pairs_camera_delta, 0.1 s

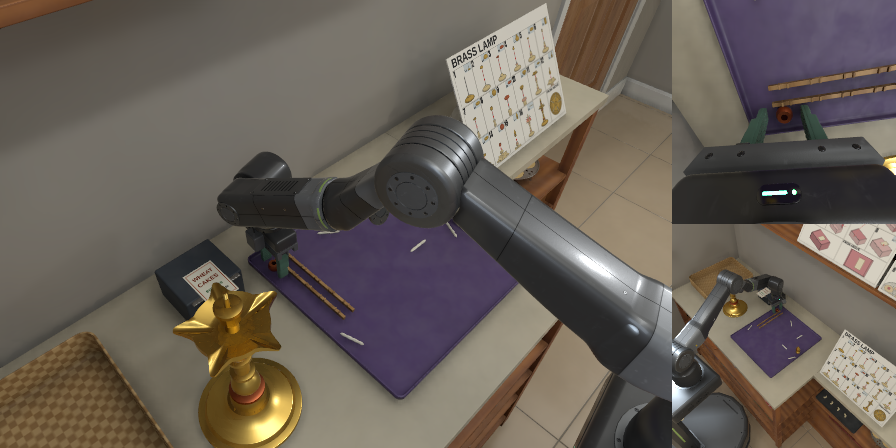R -124 78 1054, -1 69 72, 64 56 -53, 47. Base. Camera 835, 1 -69 -72

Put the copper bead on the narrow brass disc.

position x=+0 y=+2 z=+2 rotation rx=+0.0 ry=-0.3 rz=+0.3 | base forward=+0 left=+0 turn_left=+0.0
